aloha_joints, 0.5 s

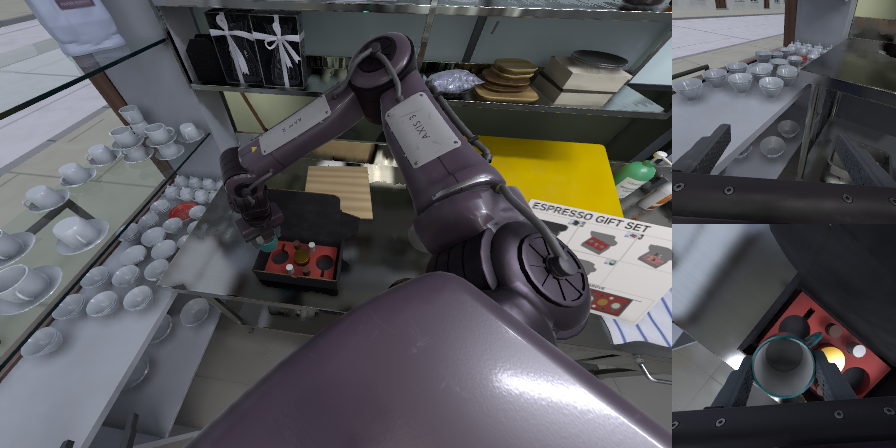R joints 108 28 -127 98 -57 2 -16, 525 -147 1026, 17 -2 -99, -9 -100 0, 60. L joints -40 57 -13 94 21 25 -135, 407 373 909, 90 -33 -29, -35 -94 -4, 110. Torso joints 873. Base. Head -42 52. Camera 111 -48 1577, 45 -41 -79, -67 -74 0
[-0.701, 0.994, -0.234, 1.637, 0.365, 0.429, -2.352, 1.00, 1.880, 0.487, -2.225, 1.709, -0.987, 0.037, -0.286, 0.54, 0.873, 0.000, 0.000, 0.000, -0.733, 0.908]

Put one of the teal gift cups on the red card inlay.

[-0.702, 0.993, -0.233, 1.636, 0.366, 0.432, -2.350, 1.00, 1.599, 0.542, -2.150, 1.536, -0.897, -0.089, -0.703, 0.45, 0.873, 0.000, 0.000, 0.000, -0.731, 0.908]
